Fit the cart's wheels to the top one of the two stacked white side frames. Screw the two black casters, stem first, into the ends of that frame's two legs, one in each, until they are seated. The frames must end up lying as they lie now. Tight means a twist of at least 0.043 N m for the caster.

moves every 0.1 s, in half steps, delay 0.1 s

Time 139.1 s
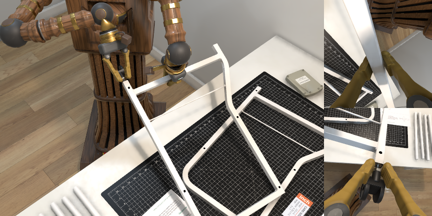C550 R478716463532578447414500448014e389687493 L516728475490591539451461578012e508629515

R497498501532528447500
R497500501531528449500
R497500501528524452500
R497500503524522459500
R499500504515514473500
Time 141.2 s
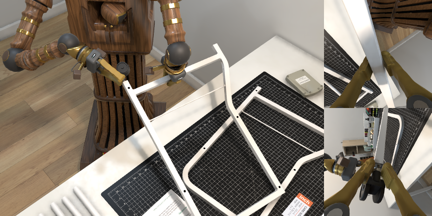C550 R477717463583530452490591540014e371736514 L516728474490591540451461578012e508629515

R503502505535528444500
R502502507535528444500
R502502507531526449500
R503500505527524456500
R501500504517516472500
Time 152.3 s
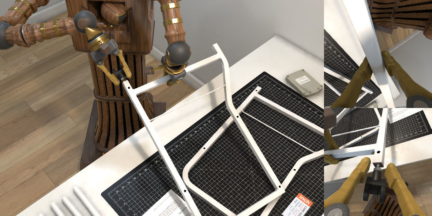C550 R478716463545576453412527461030e382683495 L516728475490591539451461578012e508628515

R503496505459468567500
R501496504481484534500e534484498
hold
hold
hold
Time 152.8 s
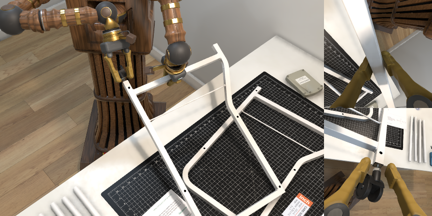C550 R478716463525578442419484443030e390675495 L516728475490591539451461578012e508629515

R503498505500500500492
R501498504500500500479
hold
R497498503
hold
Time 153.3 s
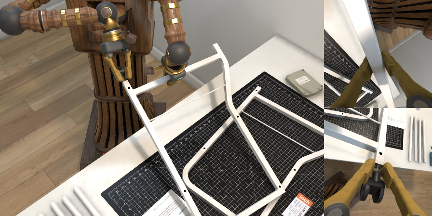C550 R479716463525578442419484443014e391675495 L516728475490591540451461578012e508629515

R499498504502504494500
R499500504516514471494
R497500501532528447500
R496502501542536428504
R496502501546540422500
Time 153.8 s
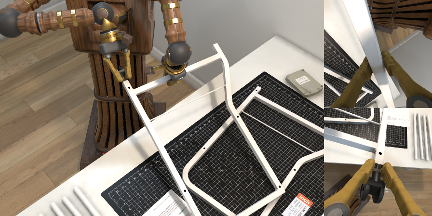C550 R478716463532578447414501449014e387679494 L516728475490591539451461578012e508629515

R497502503547540421500
R497500503548540423500e440608523
R497502503548540423500
R499502504548540423500
R498504506547540421500
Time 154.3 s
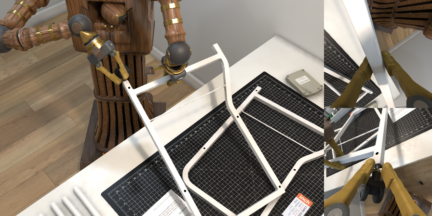C550 R477716462563566459424564487014e372699498 L516728475490591540451461578012e508629515

R500504506547540421500
R500504506547540421500e488626555
R502502507546540422500
R504502508546540422500
R504502508547540421500
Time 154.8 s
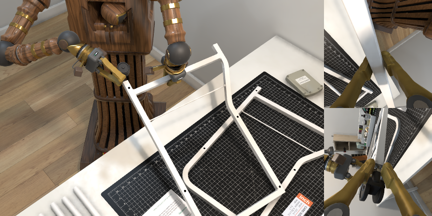C550 R477717462582536455478592533014e366726510 L516728475490591540451461578012e508629515

R505502510547538421500e570640594
R505502510547538421500
R508500509549538421500
R506500508545538426516
R504500506531526449500
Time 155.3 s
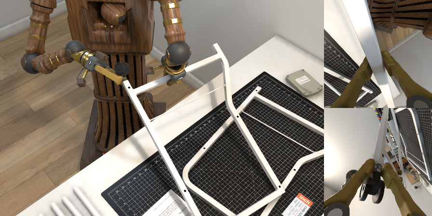C550 R477718463578506437544567560014e382757533 L516727475491591540451461578012e508629515

R504500506515514473500
hold
hold
R501498504
hold
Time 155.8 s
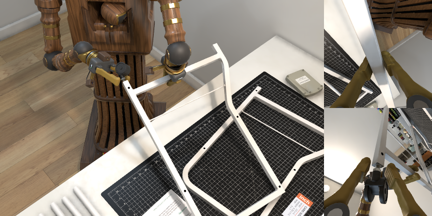C550 R477718463570498429564545562030e396765546 L516728475490591540451461578012e508629515

hold
hold
R503496505478482537500
R503494505458464572500
R497494501443452597500
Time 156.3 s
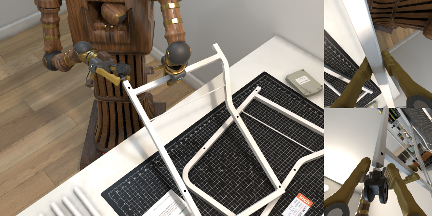C550 R478718464572499430560550562030e393764543 L516727475490591540451461578012e508629515

R492496498440448602500
R494494500440448602500
R496494501440448602500e444302387
R497492501440448602500
R499492502439446604500
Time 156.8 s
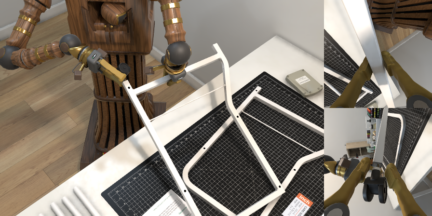C550 R477717463582533453483592535030e366728511 L516727475490591539451461578012e508629515

R503492505441448605500e542344436
R504492506441448605500e565364448
R504494508441448603500
R504496508440448602500
R504496508440448602500
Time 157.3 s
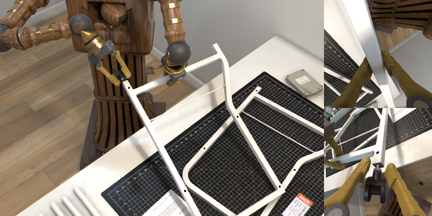C550 R478716463556571457417551477030e375693497 L516728475490591539451461578012e508629515

R504496506444452595500
R503496505461468567500
R501496504481484534500
hold
hold
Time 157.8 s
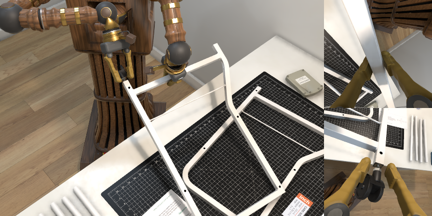C550 R479716463525578442419484444030e390673495 L516728475490591539451461578012e508629515

hold
hold
R501498504501500498492
R501498504501502498479
hold
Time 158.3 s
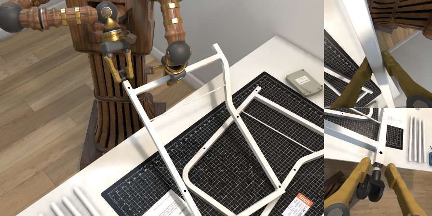C550 R478716463525578442419483443030e390673495 L516728475490591539451461578012e508629515

hold
hold
R500498506502502494500
R499500504515512473494
R497500503529524449500
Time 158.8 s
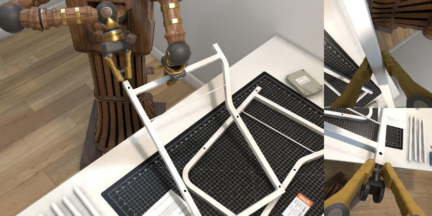C550 R479716463525577442418485444014e390673495 L516728475490591540451461578012e508629515

R496500501541532433500e435590500
R496500501544536428504
R497500503545538426500
R499502504545538426500
R497502503543538426500
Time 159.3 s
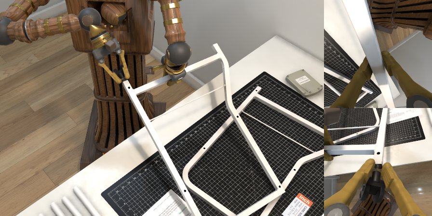C550 R478716462550574455413538468014e378688496 L516728475490591540451461578012e508629515

R499502504544538428500
R498502506544538428500
R500502506544536428500e473610539
R500502506543536426500
R500502506543536426500
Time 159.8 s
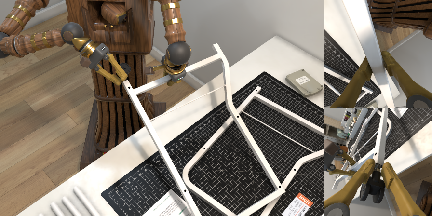C550 R477717462576550458452586515014e366715505 L516728475490591540451461578012e508629515

R502502507543538426500
R501502509544536428500
R503502509544536428500
R503502509545536426500
R506502508543538426500e592632599
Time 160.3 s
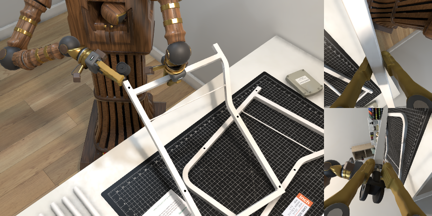C550 R477717462583522448507587549014e368738517 L516727475490591540451461578012e508629515

R506500508541536431516e607616604
R504500508528524452500
hold
R501500503504504493500
hold
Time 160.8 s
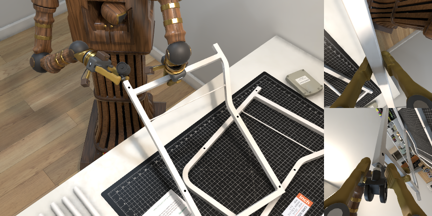C550 R477718463575503434552559562030e385760537 L516727475490591540451461578012e508629515

hold
hold
hold
R504496506479482533500
R503496503458464566500
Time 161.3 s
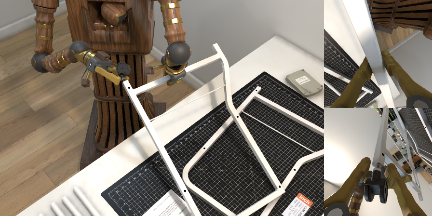C550 R477718463575502433553558562030e386760537 L516727475490591540451461578012e508629515

R498494499443454591500
R494496498443452597500
R496492501443452597500e440308386
R497492501443452597500e475320408
R499492502443450597500e506334424
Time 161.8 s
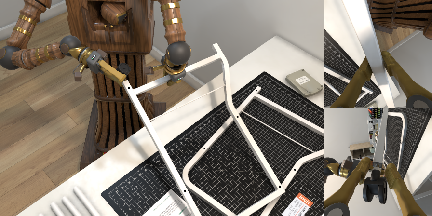C550 R478717463583530452489591539030e366729512 L516727475490591539451461578012e508629515

R501492504443450597500e531346436
R503494505443450597500e548364448 L501496504
R504494506444452595500
R504494508444452595500
R504494508444452595500
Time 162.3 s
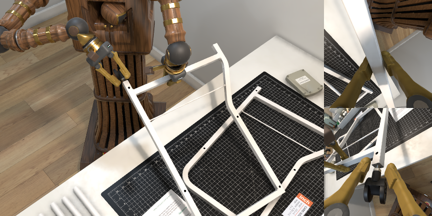C550 R478716462562567458423562484030e372695498 L516728475490591539451461578012e508629515

R504496508443452597500
R504498506448456590500
R503498505463470564500
hold
R499496504495496509500
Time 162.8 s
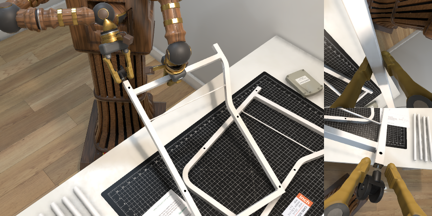C550 R479716463527578443418488444030e389672495 L516728475490591539451461578012e508629515

hold
hold
R503498505501500498492
R501498504501502498479
hold
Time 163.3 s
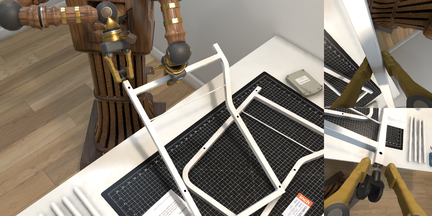C550 R479716463525578442419484443028e390671495 L516727475490591539451461578012e508629515

hold
hold
R498500506504502495500
R498500506515512473495
R497500503529524450500e449568496
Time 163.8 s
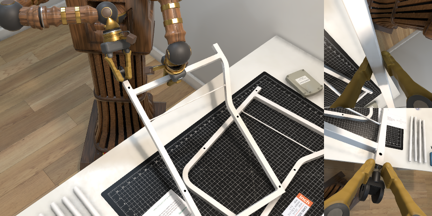C550 R479716463525578442419485444014e390671495 L516728475490591540451461578012e508629515

R495500503541534433500
R495500503544536428500
R497502503545538426500
R496502505545538426500
R496502505545538426500
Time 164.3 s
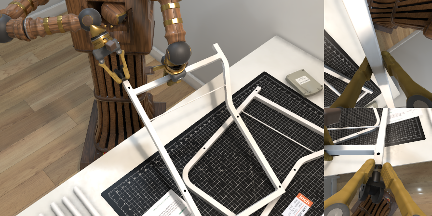C550 R478716462550574455414538467014e377686496 L516728475490591540451461578012e508629515

R496502505545538426500e451606528
R498502506545538426500
R500502506545538426500
R500502506544538428500
R499502508542536428500e492622550
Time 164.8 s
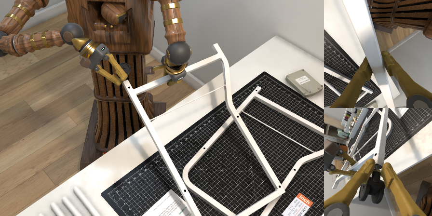C550 R477717462575553459447584511014e366708502 L516728475490591540451461578012e508629515

R501502509543536426500
R501502509543536426500
R503502509545538426500
R505502510545536426500
R505500510545536426500
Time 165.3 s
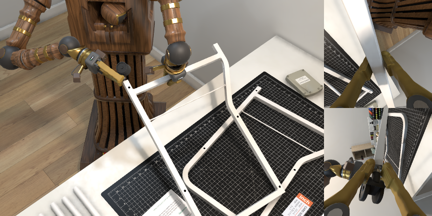C550 R477718462583522448506587548014e367737516 L516727475491591540451461578012e508629515

R506500508542534429516
R506498508529524450500
hold
R501498503504506493500
R501500503501502498500
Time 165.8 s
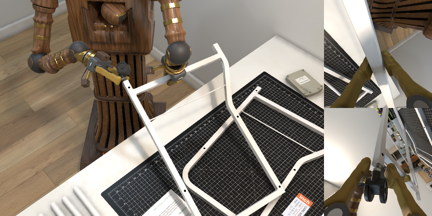C550 R477718463575502434552559562030e384759535 L516727475490591540451461578012e508629515

hold
hold
R501498504
hold
hold
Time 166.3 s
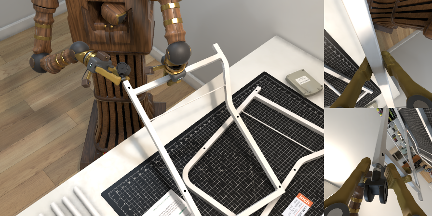C550 R477718463575502434553558561030e385760536 L516728475490591539451461578012e508629515

hold
R503496505479482533500
R501494504459466567500
R496494501445454592500e379324356
R494494500443452597500
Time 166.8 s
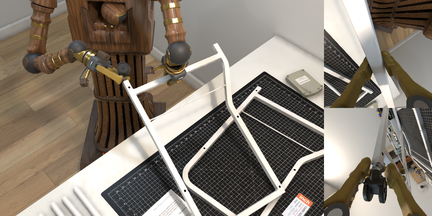C550 R478718463579508440537573558030e377752527 L516727475490591539451461578012e508629515

R497494501443452597500
R497492501443452597500
R497492501443450597500e507330427
R499492504443450597500
R502494507444450595500
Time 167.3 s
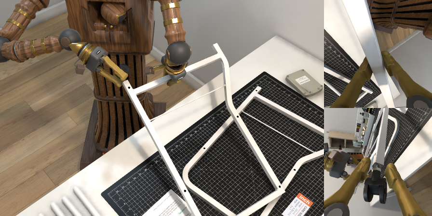C550 R477717462578546457457589519030e365712504 L516727475490591539451461578012e508629515

R504494506444452595500
R504494506444452595500
R504494506443452597500
R506496508443452597500e591408485
R504498508448456590500
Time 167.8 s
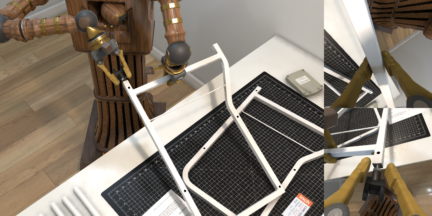C550 R478716463547575454413532463030e378682496 L516728475490591539451461578012e508629515

R503498505463470562500
R501498504481486532500
hold
hold
hold
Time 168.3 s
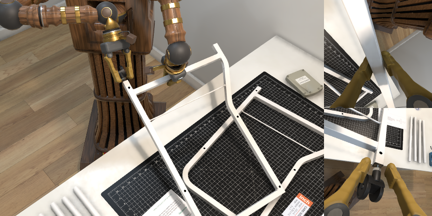C550 R478716463525578442419483443030e391670496 L516728475490591539451461578012e508629515

hold
R501498504501500498492
R501498504501500498480
hold
R500498506503500499500
